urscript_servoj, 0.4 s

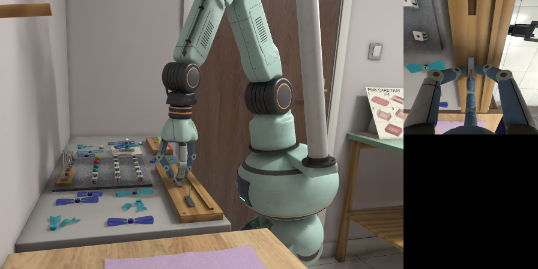R joints -34 10 132 -13 29 -113, 265 197 46, 1 0 -100, -93 38 -1, 20, tips 0 -18 146, 16 9 147, -16 9 146. Torso joints 177. Base. Camera 333 1022 314, -15 -97 -19, -99 14 4
servoj([-0.6021, 0.1805, 2.3030, -0.2239, 0.5028, -1.9639])
rq_move(219)
set_thumb([0.000, -0.018, 0.146])
set_index([0.016, 0.009, 0.147])
set_middle([-0.016, 0.009, 0.146])
set_torso([0.177])
set_base([0.000, 0.000, 0.0000])

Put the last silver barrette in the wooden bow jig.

servoj([-0.6030, 0.1728, 2.3017, -0.2204, 0.5117, -1.9671])
rq_move(211)
set_thumb([0.000, -0.020, 0.146])
set_index([0.016, 0.010, 0.146])
